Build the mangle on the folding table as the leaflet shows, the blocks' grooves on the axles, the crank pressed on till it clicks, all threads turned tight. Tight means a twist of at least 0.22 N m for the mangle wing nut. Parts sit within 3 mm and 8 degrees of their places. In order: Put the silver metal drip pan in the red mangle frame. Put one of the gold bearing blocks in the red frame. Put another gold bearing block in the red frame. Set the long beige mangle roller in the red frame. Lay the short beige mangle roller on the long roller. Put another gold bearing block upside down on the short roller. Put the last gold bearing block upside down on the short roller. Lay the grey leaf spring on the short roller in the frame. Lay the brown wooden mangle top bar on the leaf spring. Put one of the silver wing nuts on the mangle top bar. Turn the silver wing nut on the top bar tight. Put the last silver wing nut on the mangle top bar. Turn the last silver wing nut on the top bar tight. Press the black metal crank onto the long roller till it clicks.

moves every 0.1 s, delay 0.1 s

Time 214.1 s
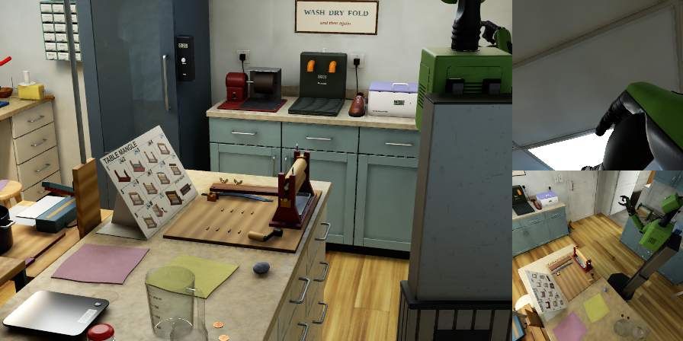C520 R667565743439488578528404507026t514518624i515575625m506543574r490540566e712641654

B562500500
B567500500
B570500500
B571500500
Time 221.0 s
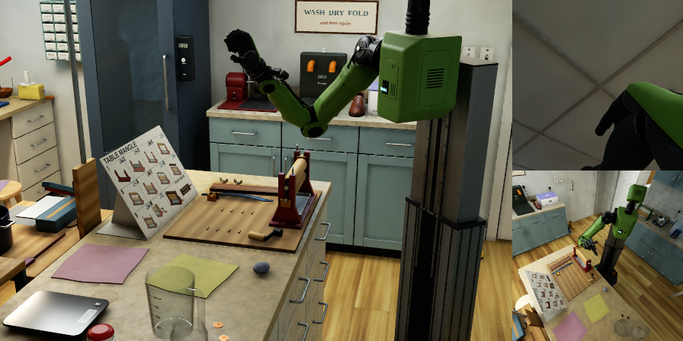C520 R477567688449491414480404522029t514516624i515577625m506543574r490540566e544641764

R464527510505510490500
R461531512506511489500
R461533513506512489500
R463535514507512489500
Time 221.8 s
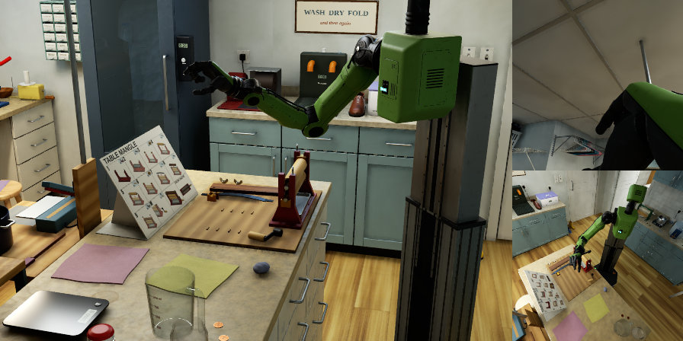C520 R446597701427525437456411515030t514516624i515578625m506543574r490540566e545641765

R474540520508511488500
R476541522508511488500
R478542523508510488500
R481543524508510488500
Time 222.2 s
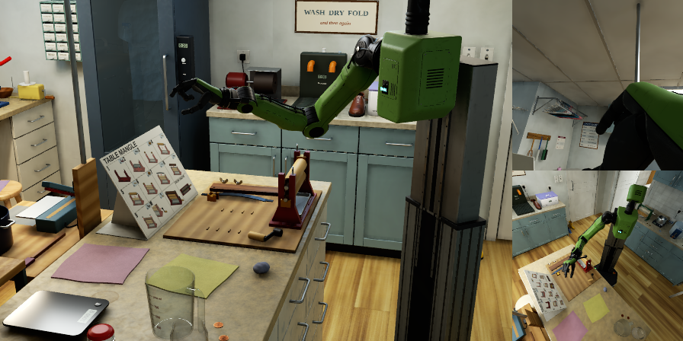C520 R436615711424544452444418513030t514516624i515578625m506543574r490540566e545642765

R483543525508510487500
R486543526508510487500
R488544526508509487500
R491544527508509487500
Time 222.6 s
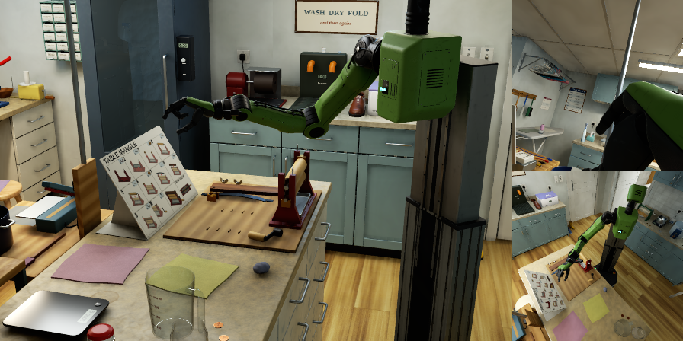C520 R430635723428562469432428514030t514516624i515578625m506543574r490540566e546642764

R494544528508509487500
R497543529509509486500
R499543530509509486500
R502543530508508486500
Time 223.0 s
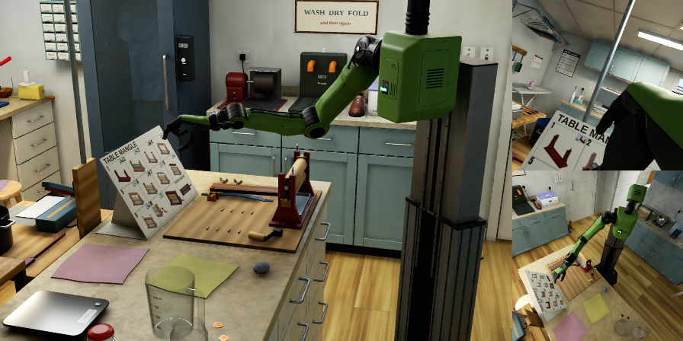C520 R429654736440579486420442515030t514516624i515578625m506543574r490540566e546642764

R505543530508508486500
R508542530508508485500
R510541530508508485500
R513540530508507485500
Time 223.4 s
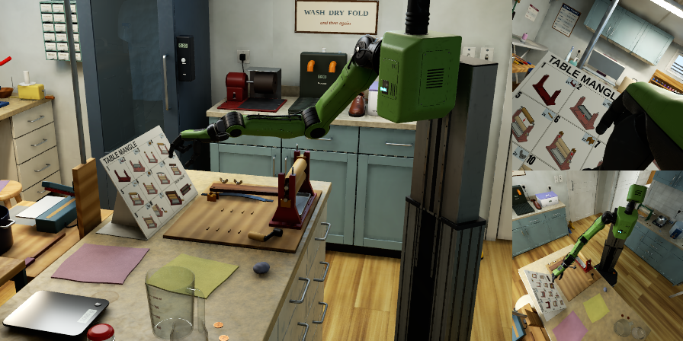C520 R433673749457590501411458519030t514516624i515578625m506543574r490540566e546642764

R515539531508507485500
R518538531508507485500
R520537531508507484500
R523536531508506484500
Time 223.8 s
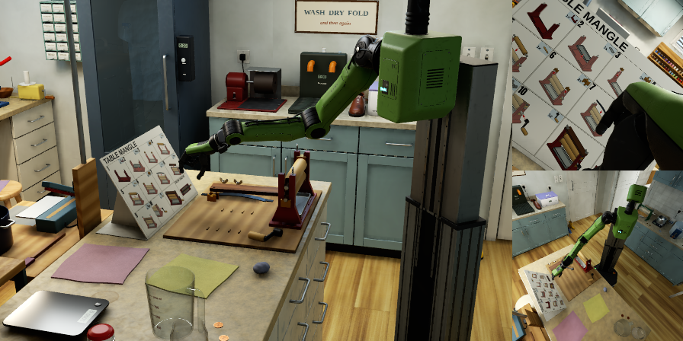C520 R441690763479597515406476525030t514516624i515578625m506543574r490540566e547643764

R525534529507506484500
R525530527507506485500
R523524523505505487500
R519517517504504490500
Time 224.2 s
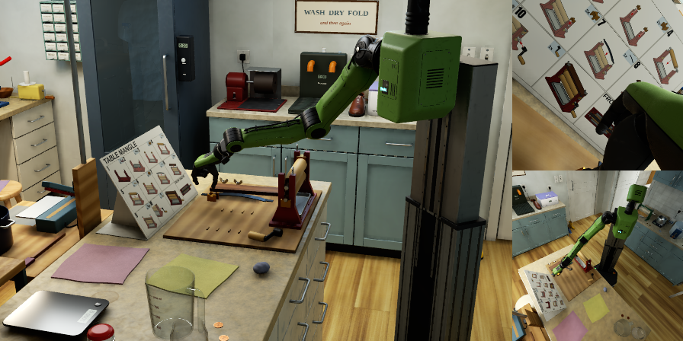C520 R452703774502597524405494531030t514516624i515578625m506543574r490540566e547643764

R514512513503503492500
R507506507
hold
hold
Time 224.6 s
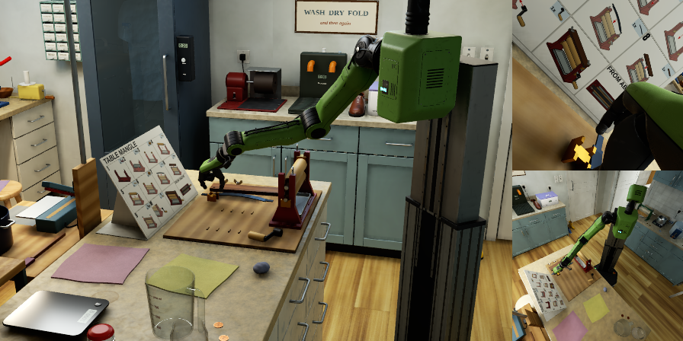C520 R456706778509596527406500533030t514516624i515578625m506543574r490540566e547643764

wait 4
R500499499
hold
hold
hold
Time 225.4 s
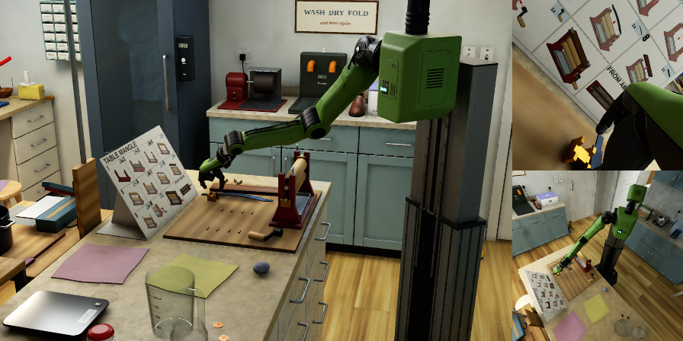C520 R456706778509596527406500533030t514516624i515578625m506543574r490540566e547643764

R497500500500501500500
R495500500499502500500
hold
hold
hold
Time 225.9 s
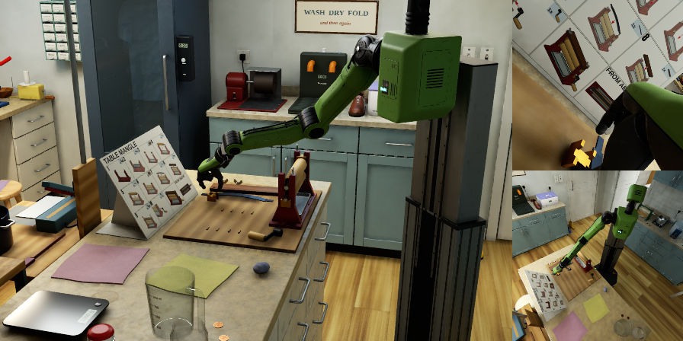C520 R455706778510596526406500535030t514516624i515578625m506543574r490540566e545642763

R501507502
R501514504499500500500
R501517504499500501500
R501516504499500501500
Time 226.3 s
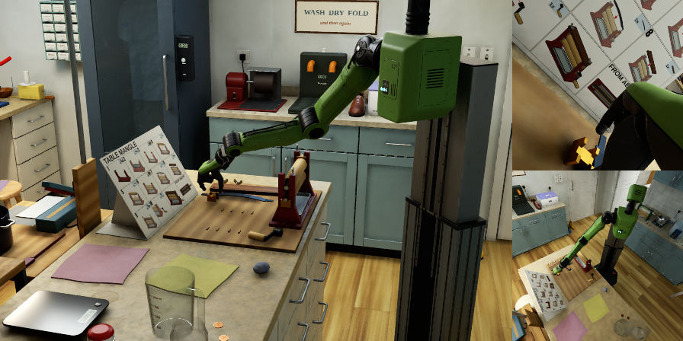C520 R455710779510596525406500535030t514516624i515578625m506543574r490540566e545642762

R502515504499500500500
R502511503499500500500
R501506501
R500502500
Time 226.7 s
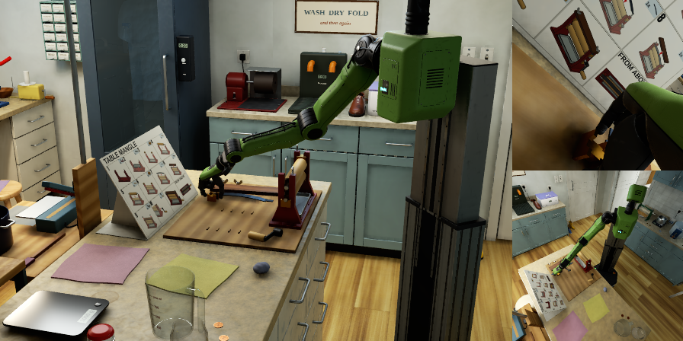C520 R456716780509597523406501535030t514516624i515578625m506543574r490540566e544643761

hold
hold
Rt501505500i500496500
Ri500495500
Rt500505500i500495500
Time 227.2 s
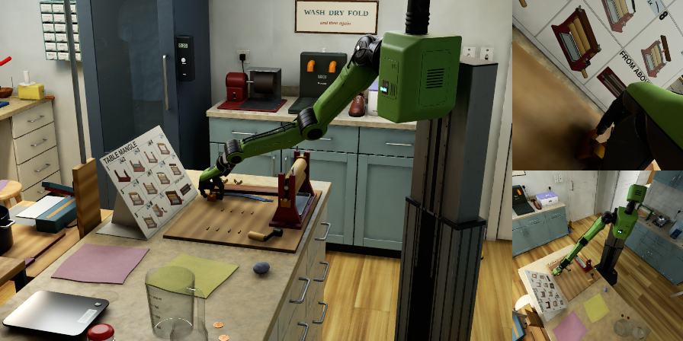C520 R456716780509597523406501535027t515517624i515576625m506543574r490540566e544643761

Rt500504500i500495500
Rt500503500i500495500
Rt500503500i500495500
Rt500503500i500495500
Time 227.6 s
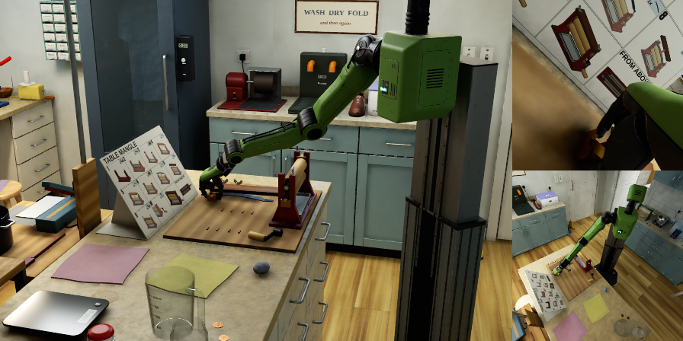C520 R456716780509597523406501535020t515522624i515570626m506543574r490540566e544643761

Rt500503500i500495500
Rt500504500i500494500
Rt500504500i500494500
Rt500504500i500494500
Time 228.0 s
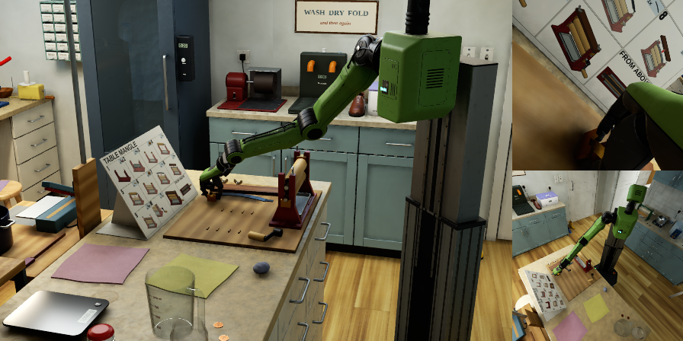C520 R456716780509597523406501535013t515526624i515564626m506543574r490540566e544643761

Rt500504500i501494500
Rt500504500i501494500
Rt500504500i500499499
Rt500504500
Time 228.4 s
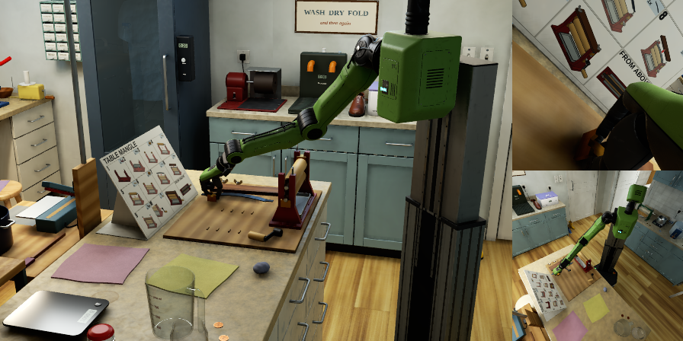C520 R456716780509597523406500535006t515530624i516558626m506543574r490540566e544643761

Rt500501500i500497499
Rt501507498i502489498m500500499r500500499
Rt501510497i503485496m500500497r500500497
Rt501511497i502487496
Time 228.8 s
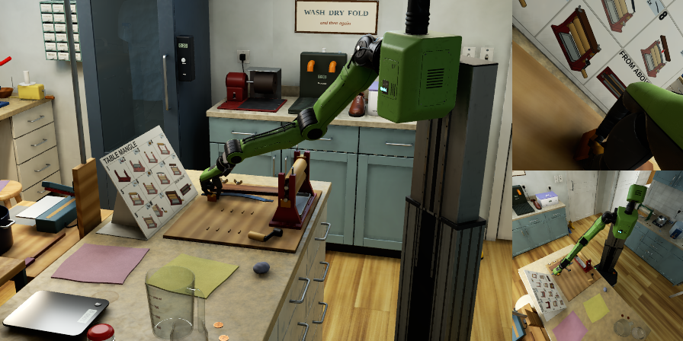C520 R456716780509597523406500535004t515531624i516557626m506543574r490540566e544643761

Rt501513496i502487495m500500497r500500497
Rm500500497r500500497
Rm500500497
Rm500500497r500500497
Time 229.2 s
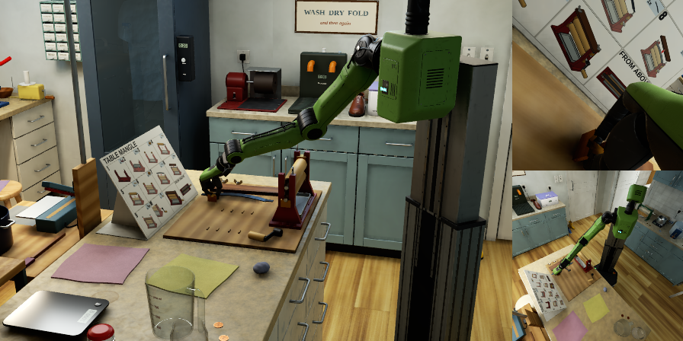C520 R456716780509597523406500535003t515532624i517556625m506544569r490540561e544643761

R500499500m500500497r500500497
R500492500500501500500m500500497
R500485498501502501500m500500497r500501497
R497483491500500501500t501512497i501488496m500500497
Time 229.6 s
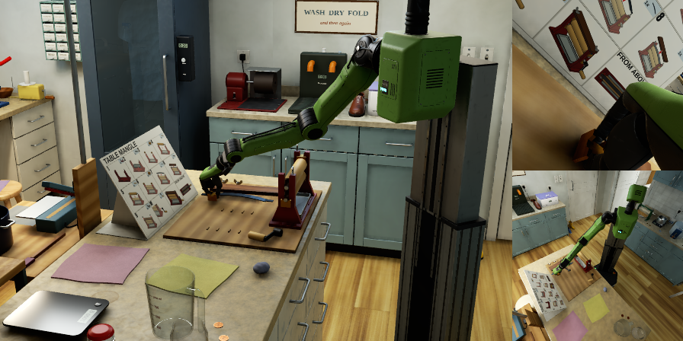C520 R455713780509597523407500536003t515532624i517556625m506544566r490541558e545643762

R495486482499497501500t501513496i502487495m500501498
R495490472498495501500t501516495i502485494m500501498r500501499
R497496467498494500500t502519494i503482493
R500500471498494499500t502521493i503480492r500501499
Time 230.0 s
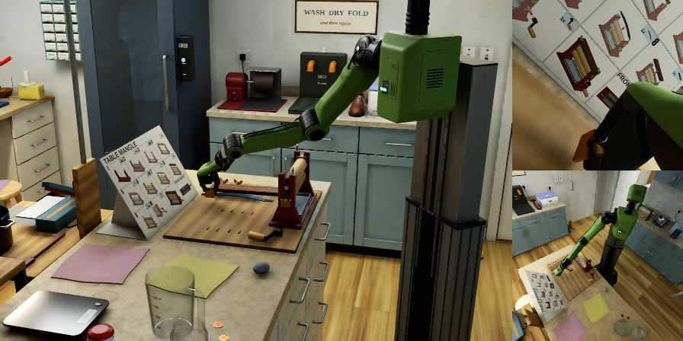C520 R454709770506597522405499530003t515532624i516556625m506545563r490542556e546644760

R502501479499496499500t503523491i504478490r500501499
R503501489499498499500t503525490i504475488
hold
Rt504524491
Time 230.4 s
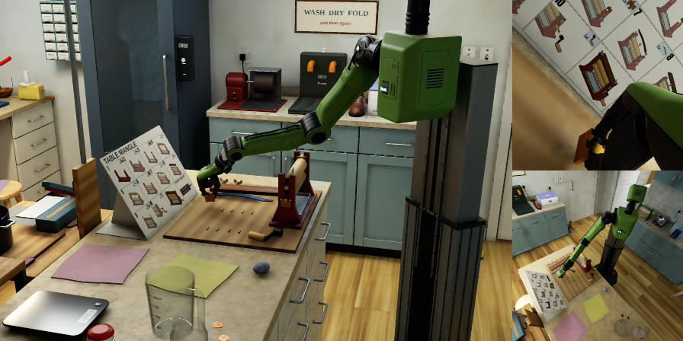C520 R454709764507597521404501527002t514533624i517556626m506545563r490543556e546645758

R499500499
R499500499
R500503499499500501500
R501506500498499503500
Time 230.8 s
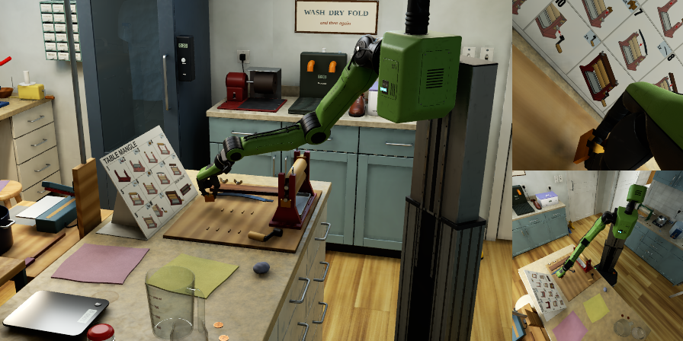C520 R454710764506598521404500527002t514533624i517556626m506545563r490543556e546646758

R502508501498499504500
R502507501498499504500
R501507500498499504500t505524490
R501507500498499504500
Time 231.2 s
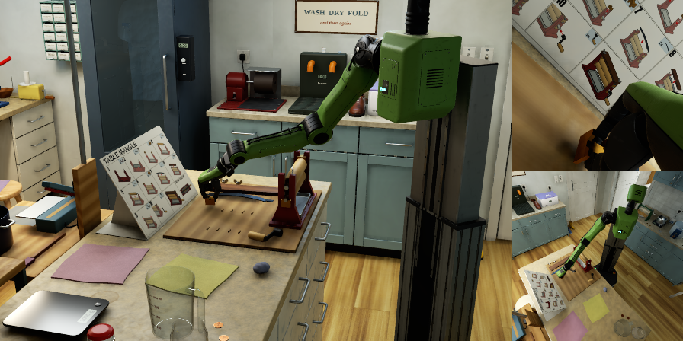C520 R454713764500598518403496525002t514533624i517556626m506545563r490543556e549646759

R501507500498499503500
R501506500
R500504500499500501500
hold
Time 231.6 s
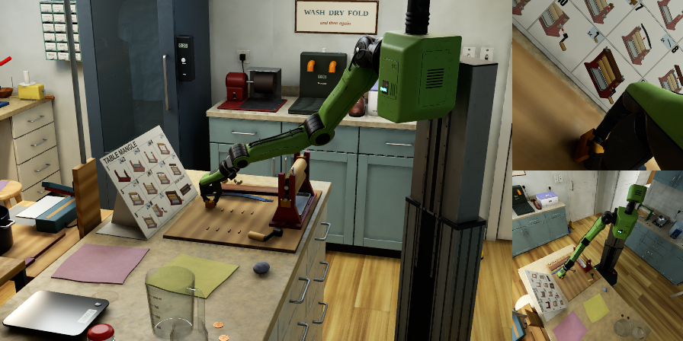C520 R454716764497599516403493525002t515533624i517556626m506545563r490543556e550647759

hold
hold
Rt503513496i502487495
Rt500499500i500499500
Rt500498500i500501500
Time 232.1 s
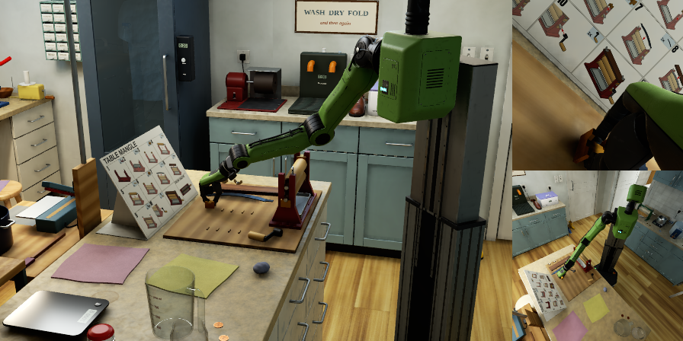C520 R454716764497599516403493525003t515532624i517556626m506545563r490543556e550647759

Rt500498500i500503500
Rt500497500i500504500
Rt500493500i499511499m500500502r500499502
Rt500485500i498517499m500497504r500498506
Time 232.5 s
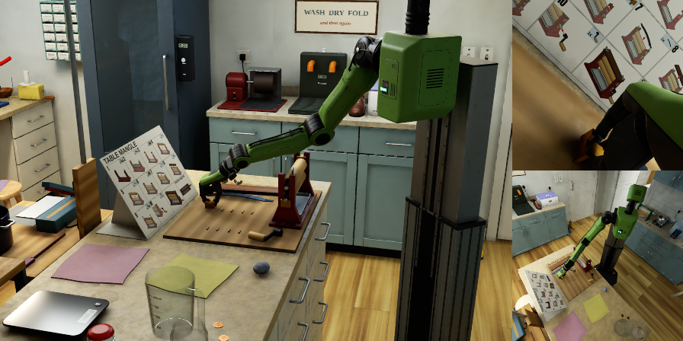C520 R454716764497599516403493525008t515529624i517560626m506545563r490543556e550647759

Rt500487500i498516499m500499507r500498508
Rt500493500m500500506r500498506
Rm500500506r500499505
Rm500500505
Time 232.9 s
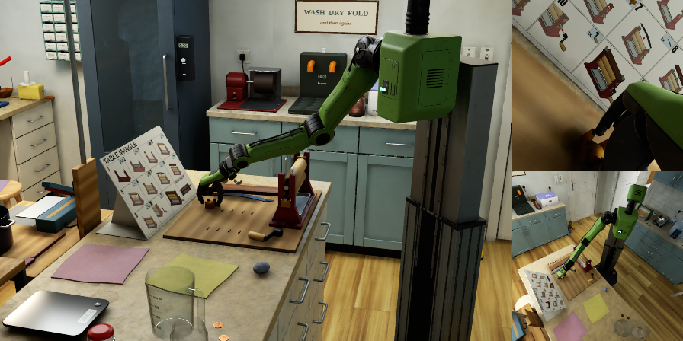C520 R454716764497599516403493525029t515516624i515577625m506544570r490540563e550647759

hold
hold
hold
R501492498
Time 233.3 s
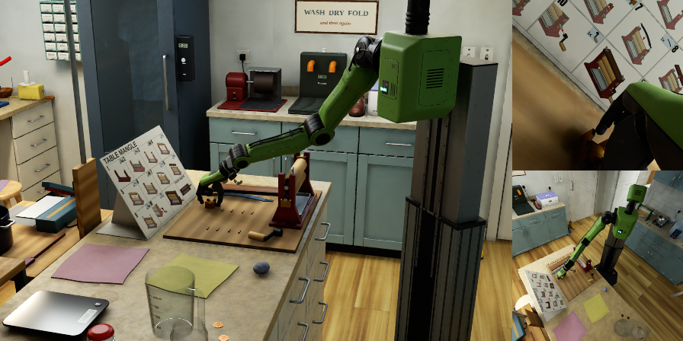C520 R454716764497599516403493525029t515516624i515577625m506543574r490540566e550647759

R501485497501500501500
R501482497501500502500
R501484498
R501490499
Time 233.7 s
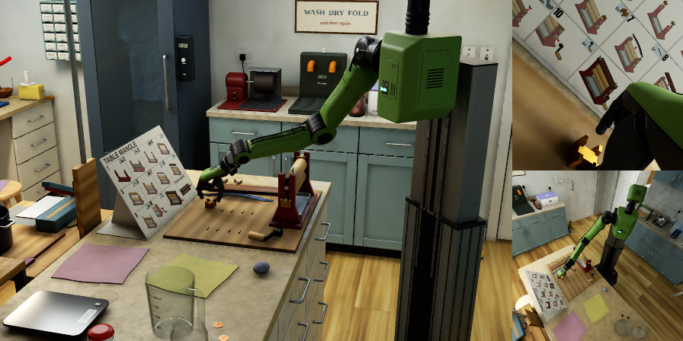C520 R455709763495598517404491525029t515516624i515577625m506543574r490540566e552647762

R500496499
hold
hold
B500500505
B500500517
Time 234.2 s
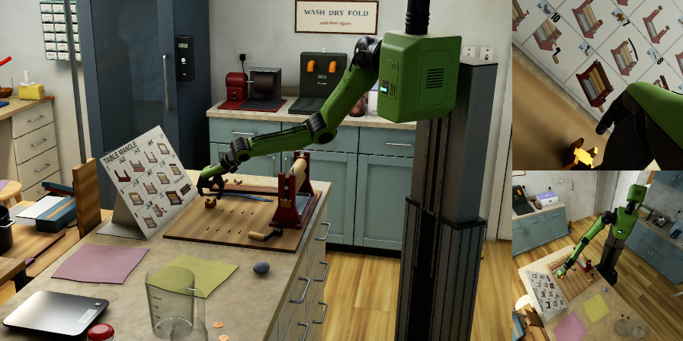C520 R455708763495598517404491525029t515516624i515577625m506543574r490540566e552647762

B500500535
R499500498 B500500551
R499500497 B500500562
B500500567
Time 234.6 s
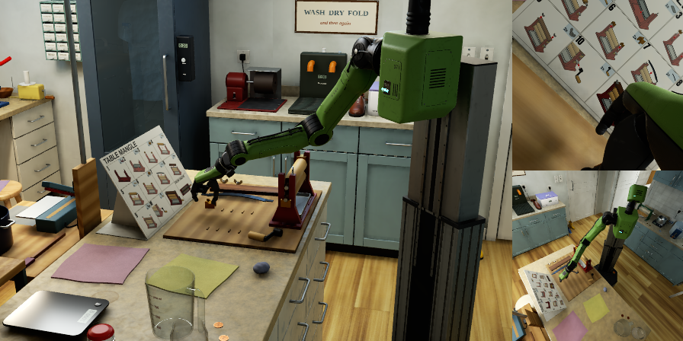C520 R448708744493598516401491514029t515516624i515577625m506543574r490540566e544647752

R500499499 B500500566
B500500559
B500500547
B500500531
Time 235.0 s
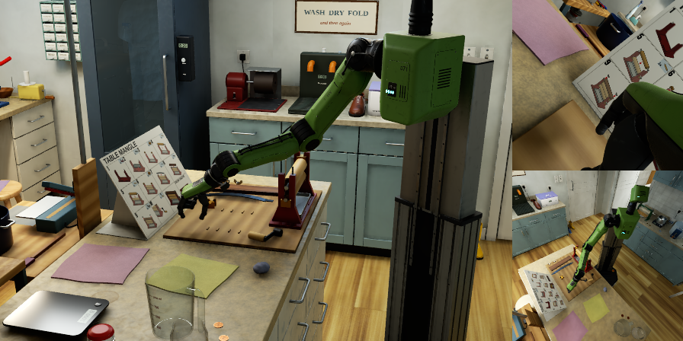C520 R442708711491598515400491496029t515516624i515577625m506543574r490540566e535647738

R500500502 B500500514
R500500503
hold
R501500500
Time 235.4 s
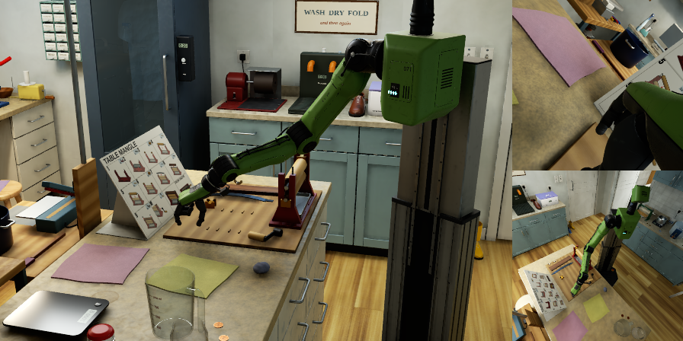C520 R442708705490598514401491492029t515516624i515577625m506543574r490540566e534647736

hold
hold
hold
hold
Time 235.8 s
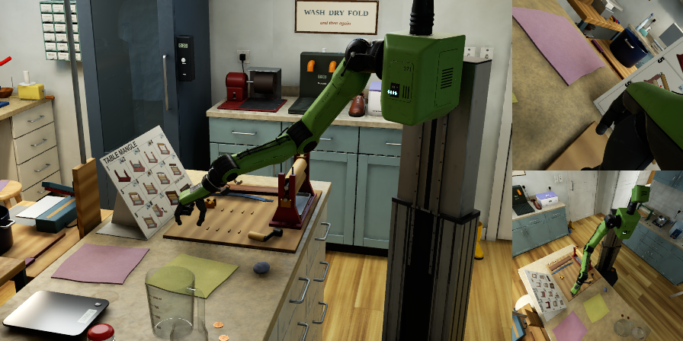C520 R442708705490598514401491492029t515516624i515577625m506543574r490540566e534647736

R501500504498504500500
R501500509496508500500
R502500513495512499500
R504501516493516499500
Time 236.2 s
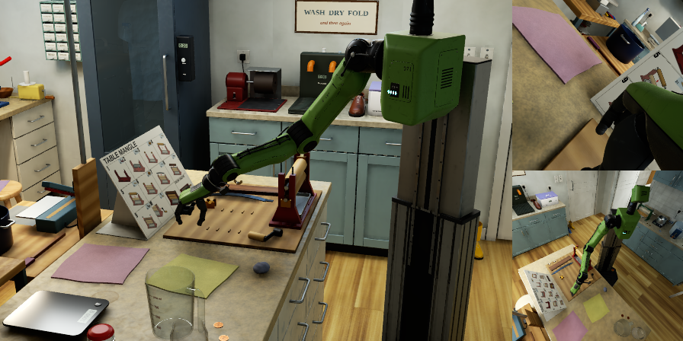C520 R442708707491599511400491500029t515516624i515577625m506543574r490540566e534646738

R505501517493517499500
R505501517493517500500
R505502517493518500500
R506503518493518500500
